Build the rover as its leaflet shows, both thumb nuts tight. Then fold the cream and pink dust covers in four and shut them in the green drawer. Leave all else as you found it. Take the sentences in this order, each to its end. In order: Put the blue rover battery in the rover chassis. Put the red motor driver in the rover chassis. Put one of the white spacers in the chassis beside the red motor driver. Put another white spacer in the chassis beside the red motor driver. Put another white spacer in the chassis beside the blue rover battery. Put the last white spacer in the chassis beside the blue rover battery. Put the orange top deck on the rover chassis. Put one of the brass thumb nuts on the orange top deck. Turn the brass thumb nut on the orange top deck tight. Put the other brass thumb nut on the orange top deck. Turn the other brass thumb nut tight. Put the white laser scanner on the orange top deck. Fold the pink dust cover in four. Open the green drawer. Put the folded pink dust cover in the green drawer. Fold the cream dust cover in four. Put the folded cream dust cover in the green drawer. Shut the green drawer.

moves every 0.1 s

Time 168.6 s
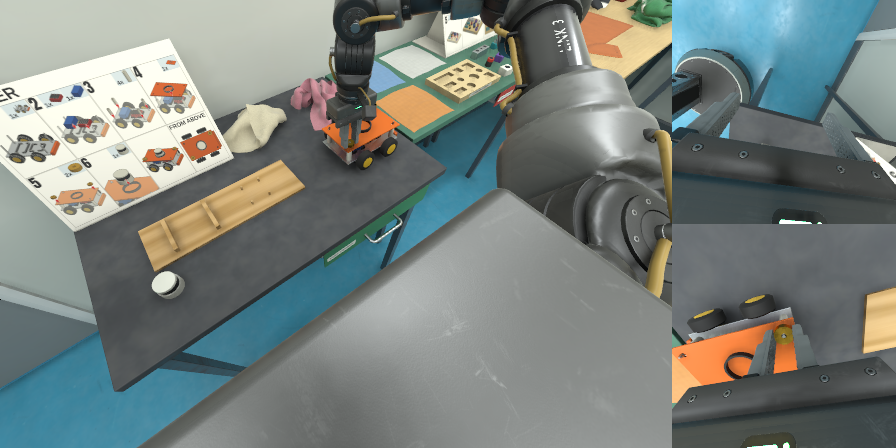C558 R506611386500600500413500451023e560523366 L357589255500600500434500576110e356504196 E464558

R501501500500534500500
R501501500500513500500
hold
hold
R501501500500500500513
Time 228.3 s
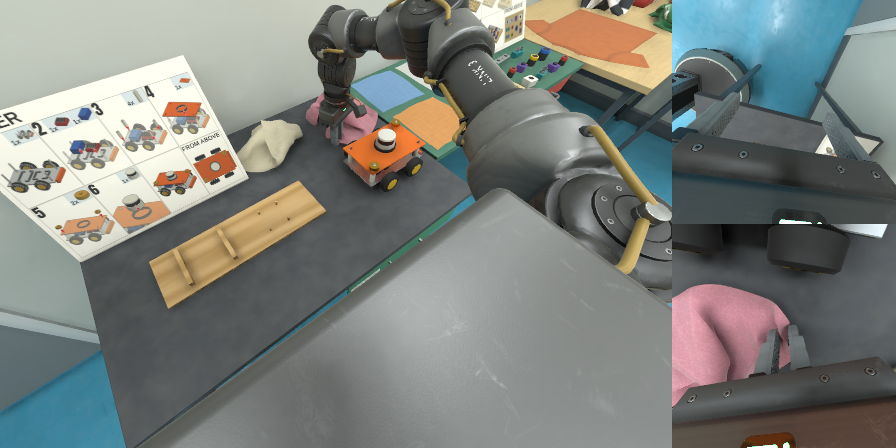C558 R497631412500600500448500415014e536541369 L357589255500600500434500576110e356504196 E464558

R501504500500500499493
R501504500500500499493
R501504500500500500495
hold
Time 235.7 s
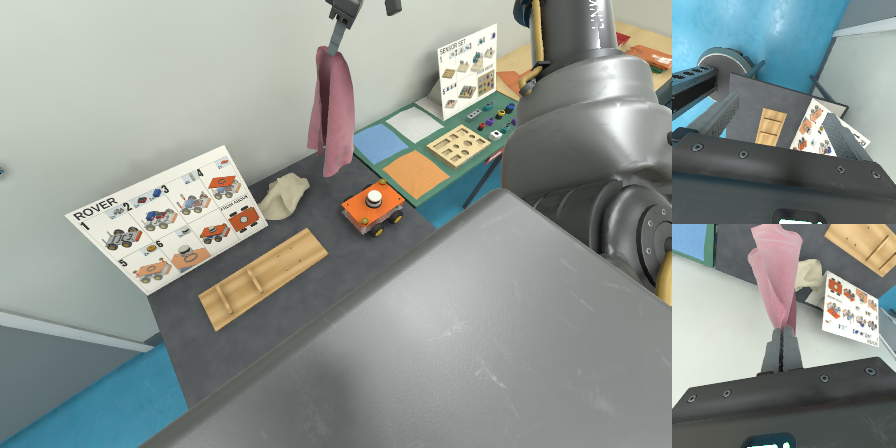C558 R494569415464593509475500403002e559511362 L357587255500600500434500576110e356505195 E464558

R500478500e501477500 L500478499e500477500
R500479500e501478500 L500480500e500478500
R500482500e502481501 L500482500e499480501
R500487500e502485501 L500487500e499485501
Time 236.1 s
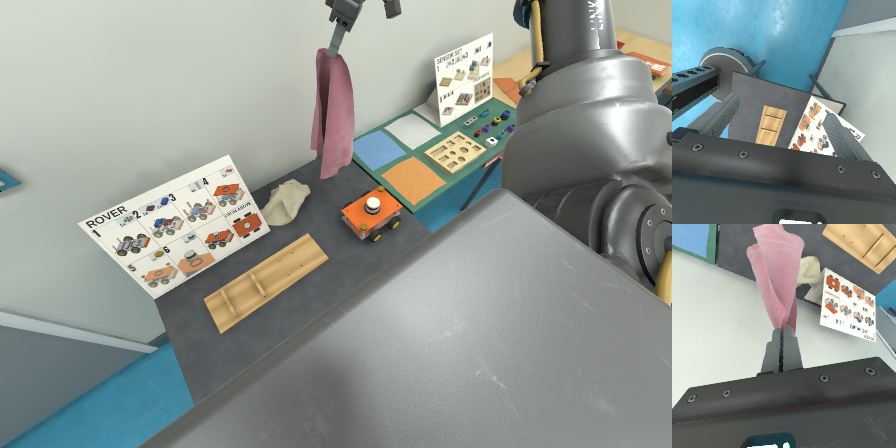C558 R494571415464593509475500403002e560512363 L357589255500600500434500576110e356505195 E464558

R500492500e501490500 L500491500e500490500
R501496500
hold
hold
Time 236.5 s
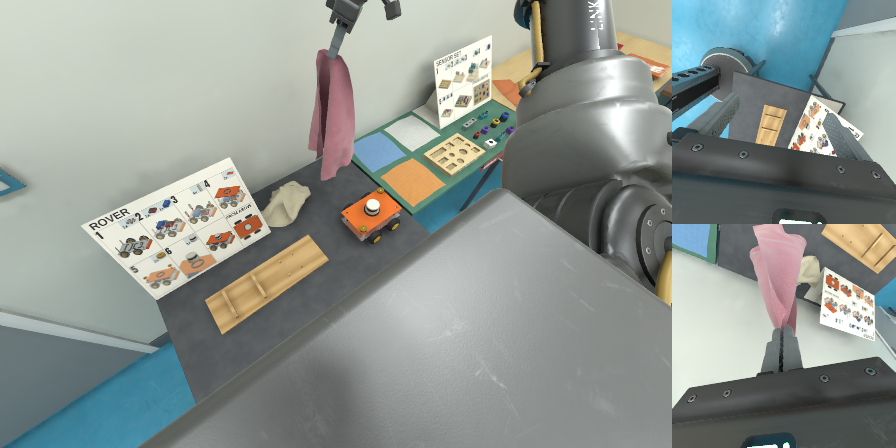C558 R494571415464593509475500403002e560511362 L357589255500600500434500576110e356504195 E464558

hold
hold
hold
hold
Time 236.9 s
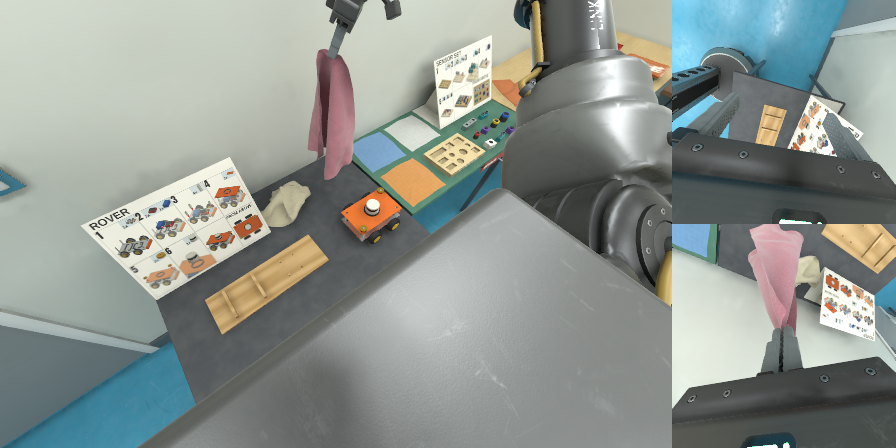C558 R494571415464593509475500403002e560511362 L357589255500600500434500576110e356504195 E464558

hold
hold
hold
hold
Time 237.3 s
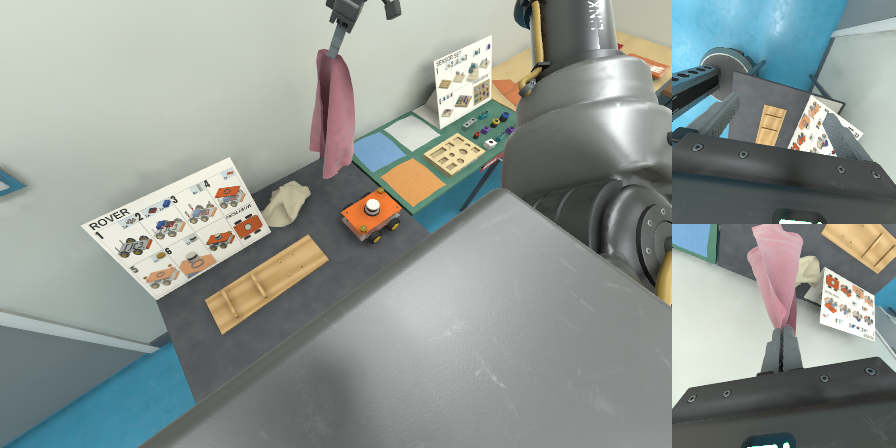C558 R494571415464593509475500403002e560511362 L357589255500600500434500576110e356504195 E464558

hold
hold
hold
hold
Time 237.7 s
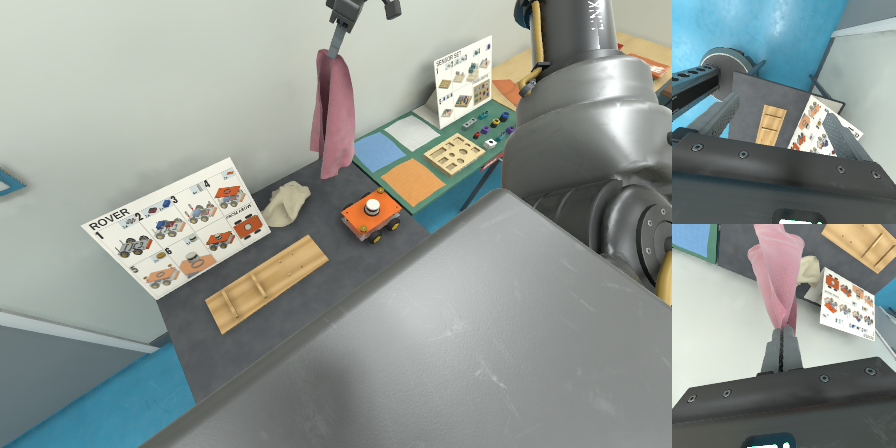C558 R494571415464593509475500403002e560511362 L357589255500600500434500576110e356504195 E464558

hold
hold
hold
hold
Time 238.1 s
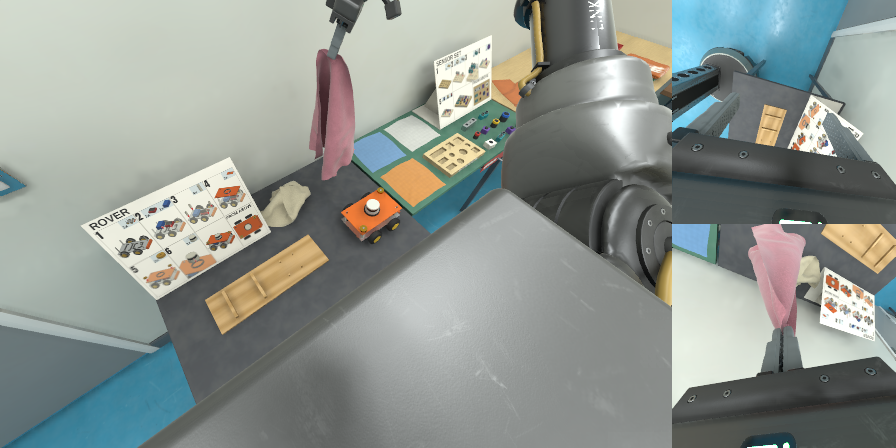C558 R494571415464593509475500403002e560511362 L357589255500600500434500576110e356504195 E464558

hold
hold
hold
hold
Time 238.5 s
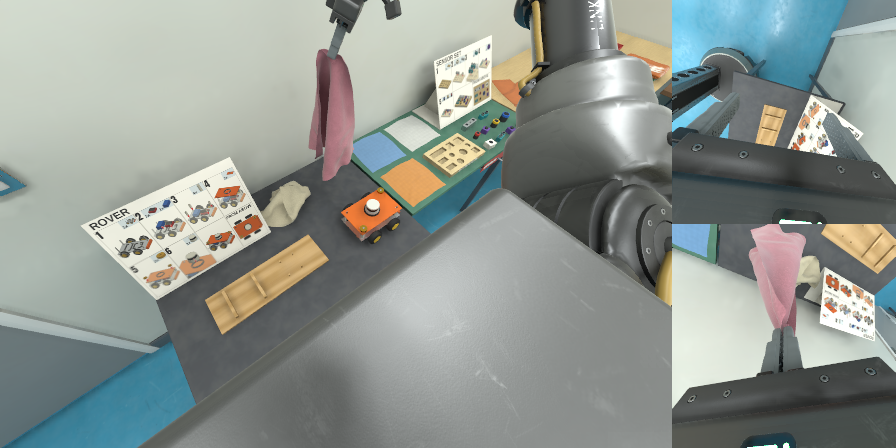C558 R494571415464593509475500403002e560511362 L357589255500600500434500576110e356504195 E464558

hold
hold
hold
hold
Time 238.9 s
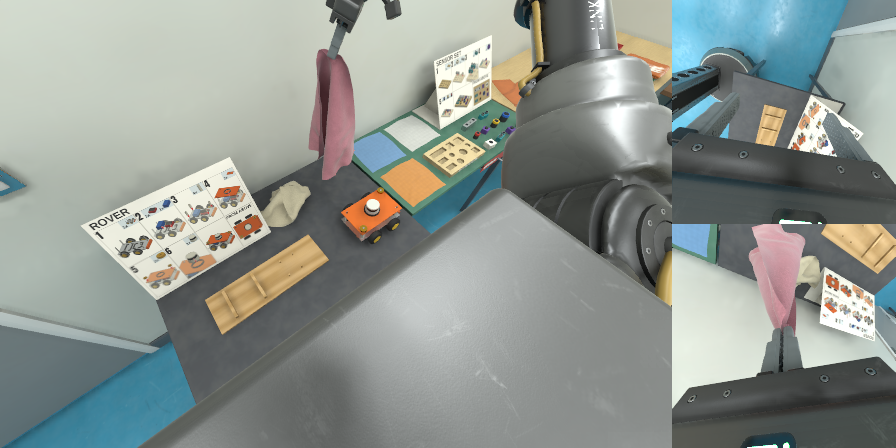C558 R494571415464593509475500403002e560511362 L357589255500600500434500576110e356504195 E464558

hold
hold
hold
hold
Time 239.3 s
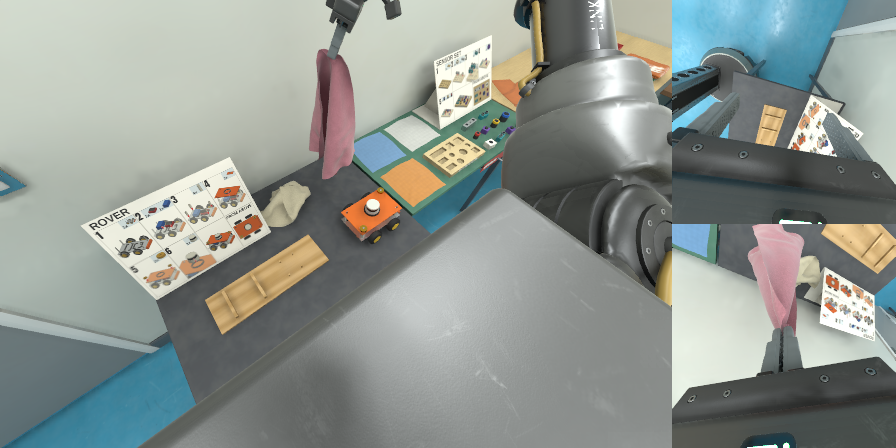C558 R494571415464593509475500403002e560511362 L357589255500600500434500576110e356504195 E464558

hold
hold
hold
hold
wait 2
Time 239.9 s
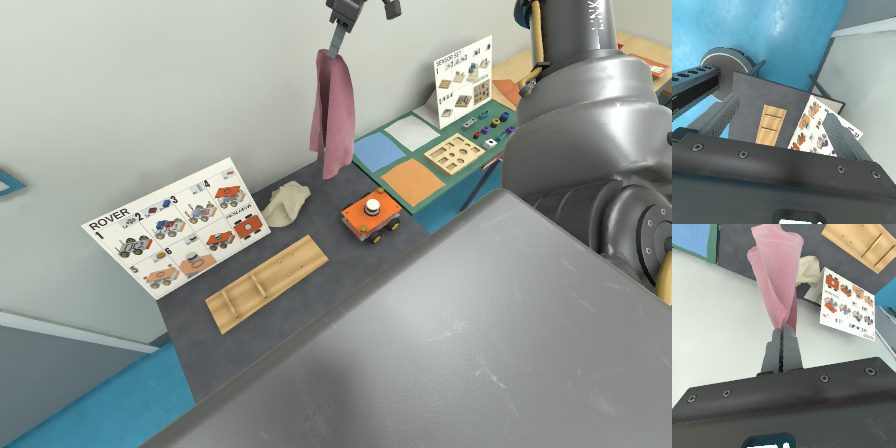C558 R494571415464593509475500403002e560511362 L357589255500600500434500576110e356504195 E464558

hold
hold
hold
hold
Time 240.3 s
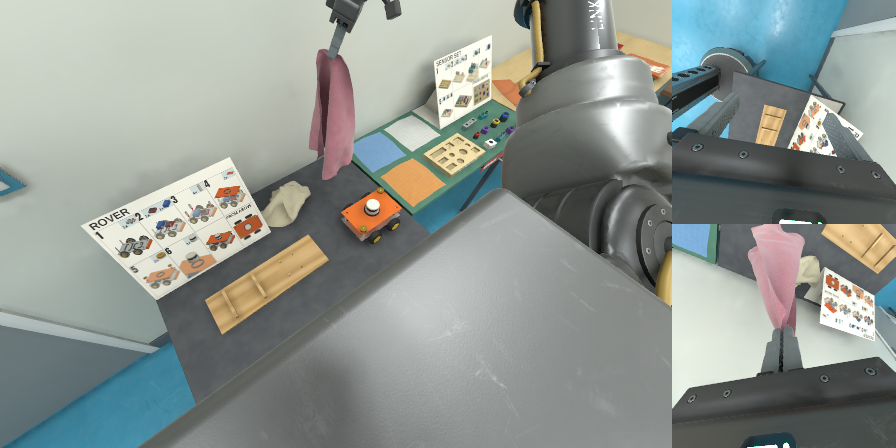C558 R494571415464593509475500403002e560511362 L357589255500600500434500576110e356504195 E464558

B498500500
B489500500
L501499499 B474500500
B461500500
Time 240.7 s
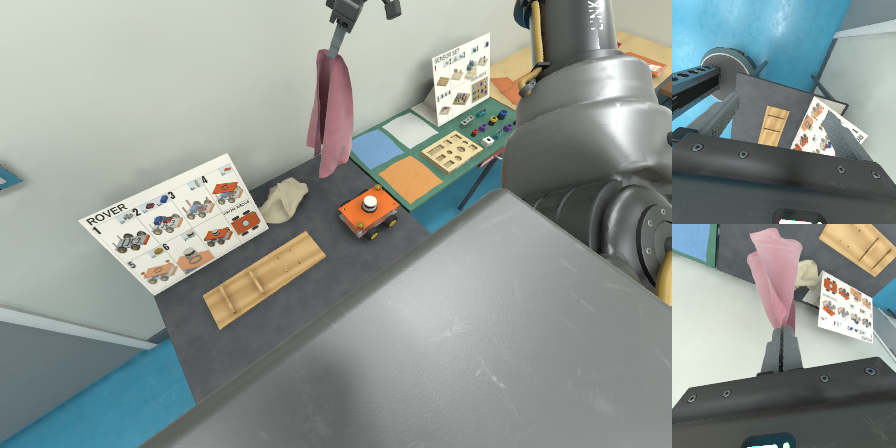C558 R494572414465593508476499403002e561511361 L358589254501600499434501576110e356504194 E464558

B454500500
B455500500
B465500500
B480500500
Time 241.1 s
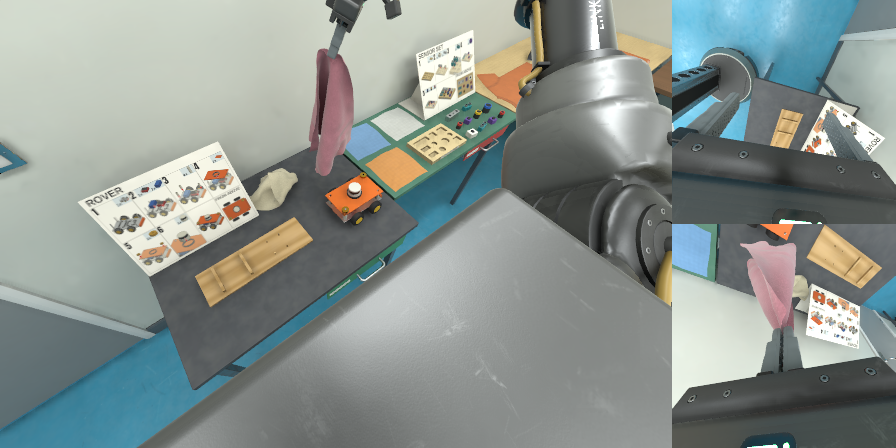C557 R494569416463593510475501403002e558511366 L357588255499600501434499576110e353504198 E464558

hold
hold
hold
hold
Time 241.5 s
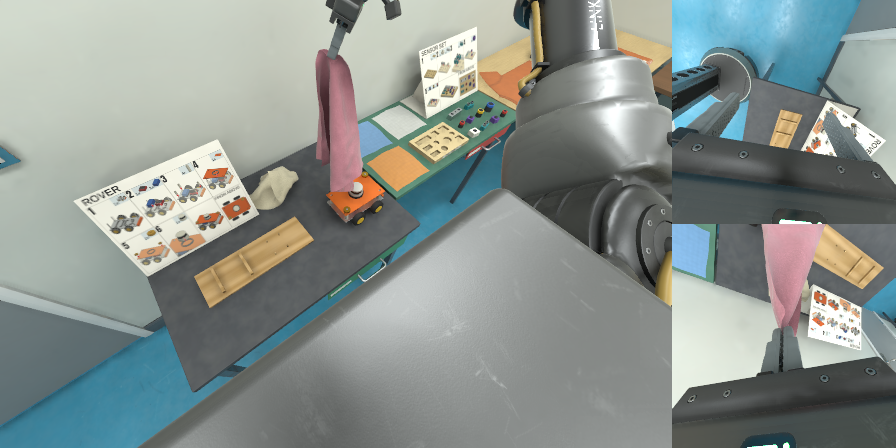C558 R494572415465593508476499403002e562511360 L358589254501600499434501576110e357504193 E464558

hold
hold
hold
hold
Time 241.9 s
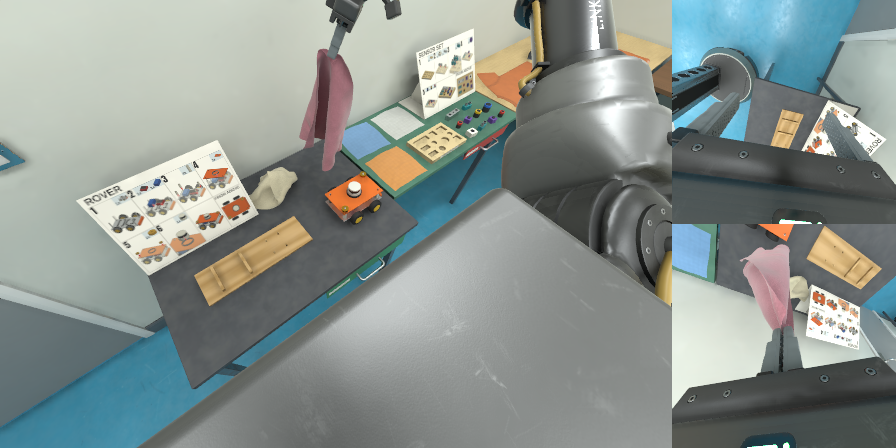C558 R494570415464593509475500403002e559511364 L357588255500600500434500576110e355504196 E464558

hold
hold
R498498494500498501500 L502501499499497500497
R494497489500497501500 L502502498498493500493
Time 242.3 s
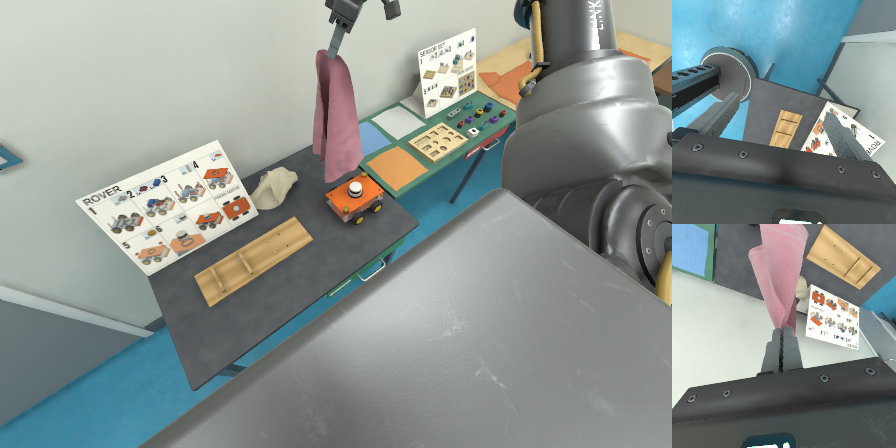C558 R493571414463593508477500403002e560511362 L358589255500600499432501574109e356504196 E464558

R487498485500495502500 L501506501497488500500
R481500483500493502500 L500509505496484500497
R477501482500491502500 L499511507494482500500
R477500481499491503500 L500511507494482501497
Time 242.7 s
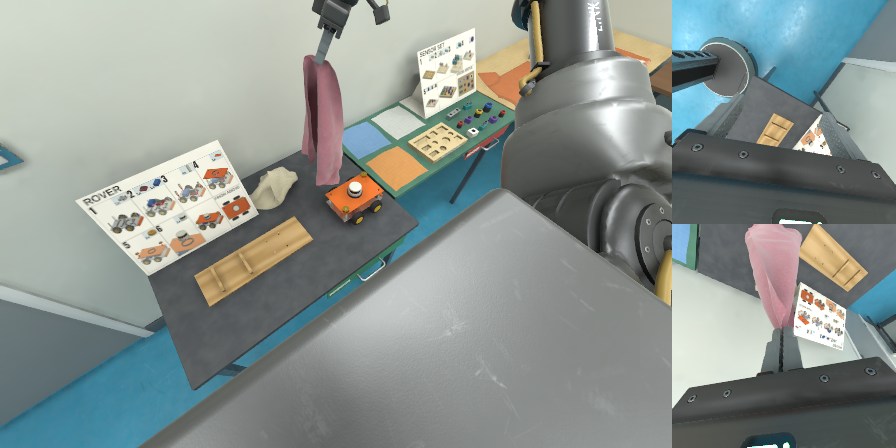C558 R485570407460592505487499401002e560511363 L358593257501600492417505556097e356504202 E464558

R478499479499491503500 L501510505494482501500
R479498477499491503500 L502509504495482500497
R479498477500491503500 L502509504495482500500
R479498478500492503500 L501510504495482500496
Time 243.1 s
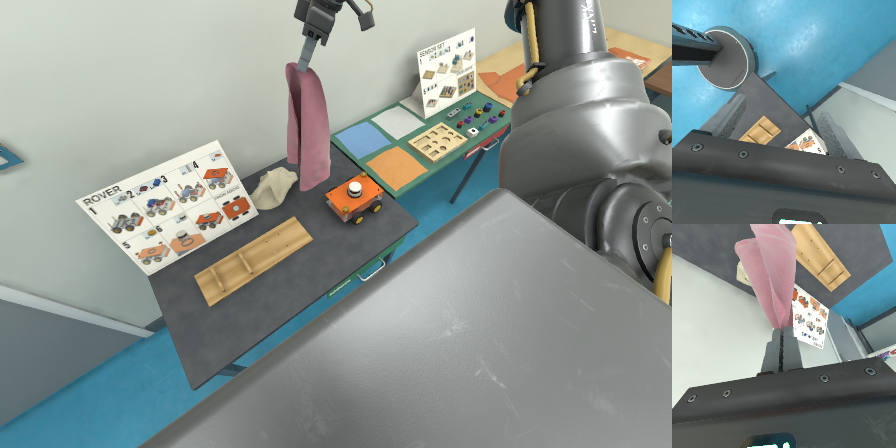C558 R476570398456590499499499400002e557512364 L358597259504599485406508532090e355506211 E464558

R478499479499492503500e494498500 L500511505495482500500
R478500480499491503500 L500510505494481501497
R478499480499491503500 L501510505494481501500e502505519
R479498479500491503500 L502510505495482500497e502505517
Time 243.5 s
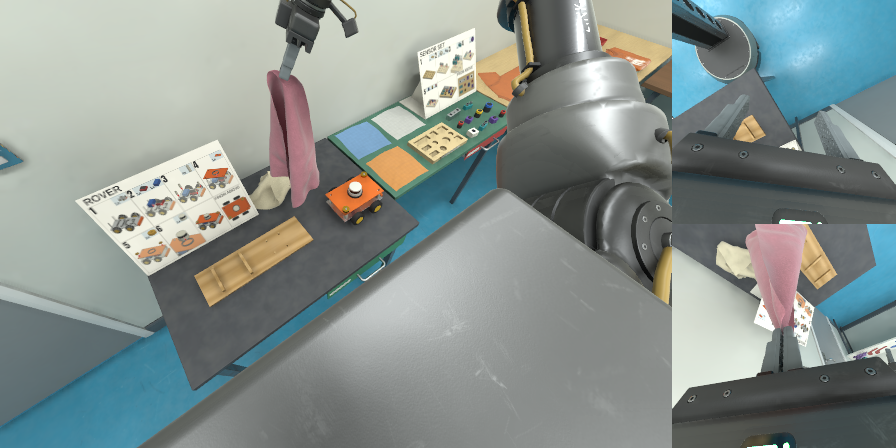C558 R469570390454588493510498401002e555512363 L358601260507597479401509508087e356509218 E464558

R479499478500491502500 L502510505495482500500
R479499478500492502500 L502510505495482500497
R478499478499492503500 L501510506495482500500
R478499479499491503500 L501510506494482500496
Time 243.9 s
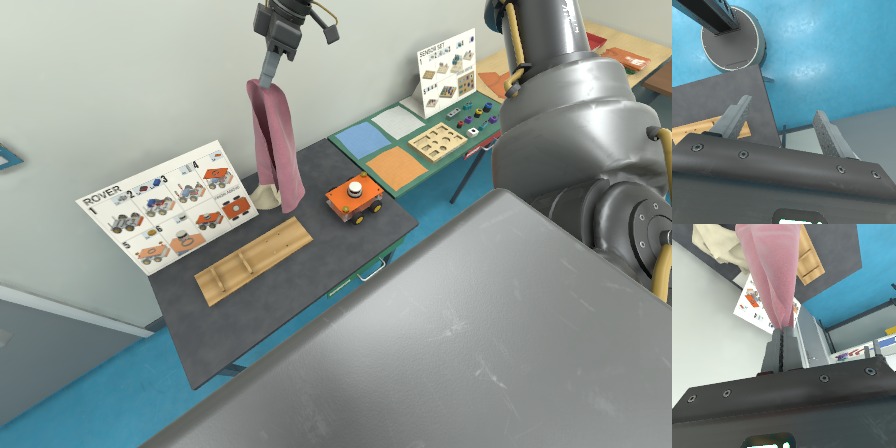C558 R458569381452587487523498403002e550512364 L359605263515595474403509478077e356513225 E464558

R479499480499491503500 L502510506494482500500e503506515
R479499479500491503500 L502510506494481501497e504503515
R480499479500491503500 L502510505495481501500e503505513
R479498478499491503500 L502509505495482500497e501510511
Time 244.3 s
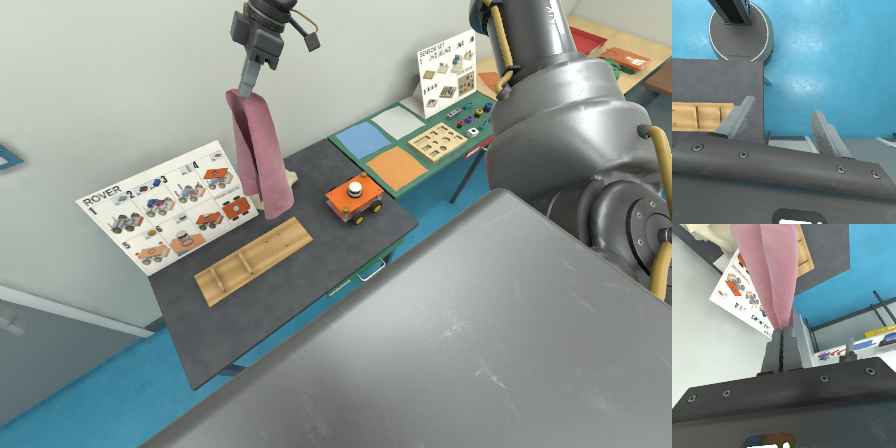C558 R450569372451585480536499407002e544513364 L360610265521593471412505453071e357515231 E464558

R479498478499492503500 L501509506495482500500
R478499478500492503500 L501510507495482500500
R479500479500492502500 L503510507495482499500
R481499481499492502500 L504509507496484498500
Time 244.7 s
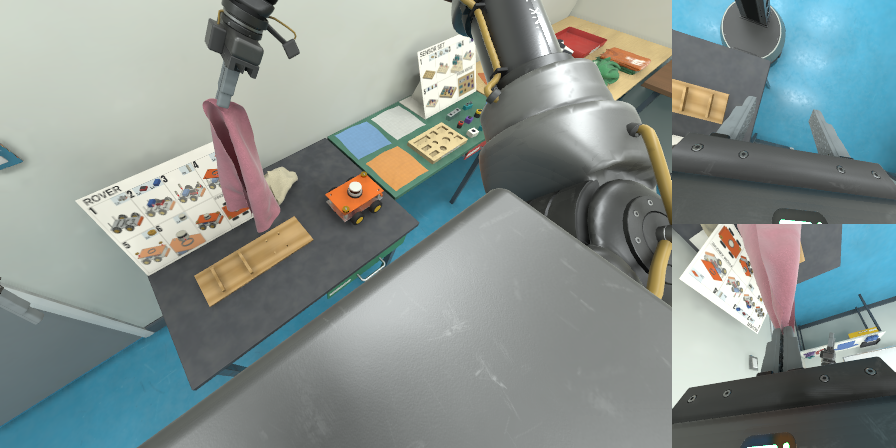C558 R441569363451583474546499411002e538514364 L361613268530591471427502431071e357521235 E464558

R488498488 L503506505497489498500
R496499495500498501500
hold
hold
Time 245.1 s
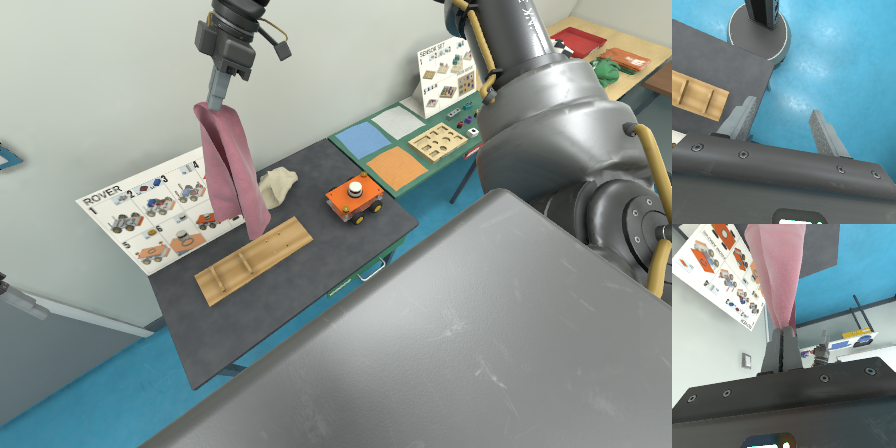C558 R439568361451582472549500413002e535514364 L361615269533590471432502427071e357523237 E464558

L501499500
hold
R499500499 L500500501
R496500497500498500500 L504503505500494496500
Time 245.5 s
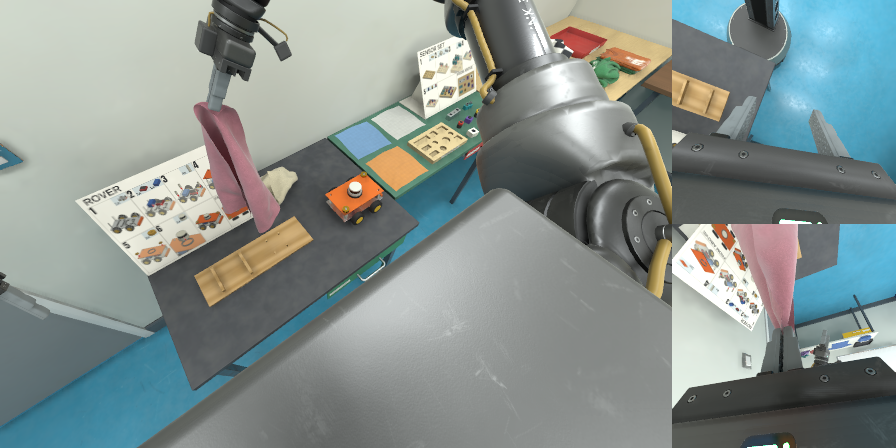C558 R439568361451582472549500413002e535514364 L361615270534590471432502426071e357523237 E464558

R494500494500497501500 L509506510500488492500
R495500495 L512509514500485489500
L512509515500485488500
L513508516500484488500e498518502
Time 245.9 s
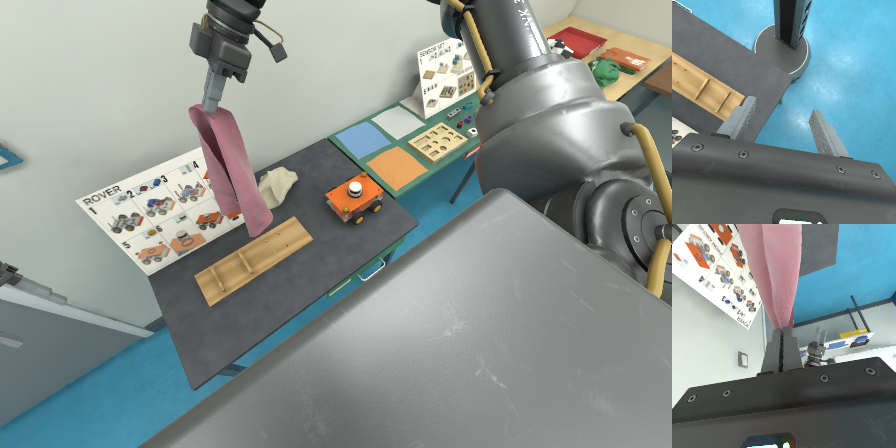C558 R437569359451582471551500414002e534514364 L366618276552583480450511414071e357530238 E464558

L513507515500484489500e498515498
Re500497499 L513507516500484489500e496517496
L512508515500484488500
R500499499 L511508516501484488500
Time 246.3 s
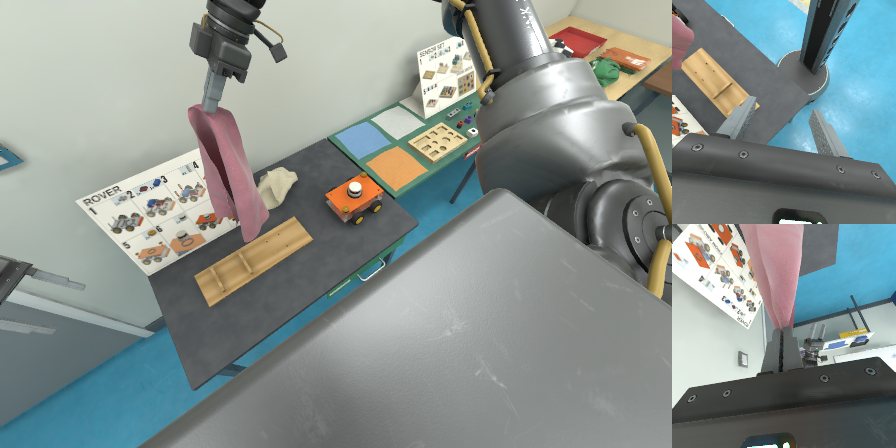C558 R437569359451582471551500414002e533514363 L371621282568573494473517405071e355538237 E464558

L511508516501485488500
L511507517500484488500
L511507517500484488500
L511507516500484489500
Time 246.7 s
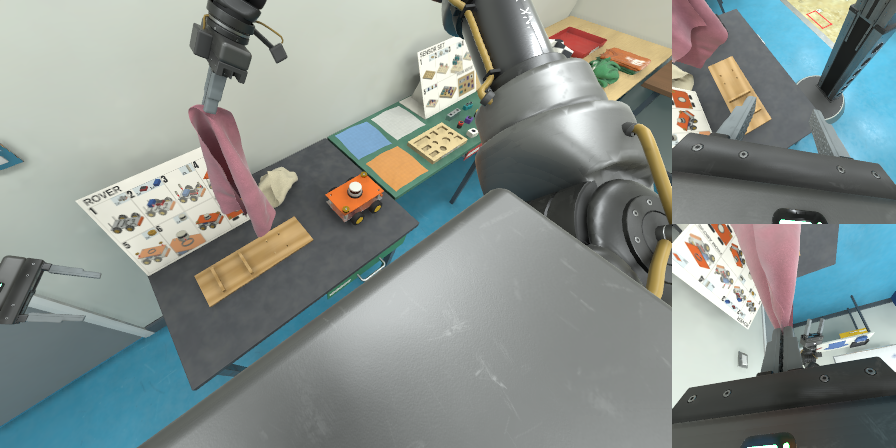C558 R437569359451582471551500414002e534514363 L376624289579560510498519402071e353549233 E464558

L510507516500484489500
L510507516501485489500
L509507516501485488500
L509507517500484488500
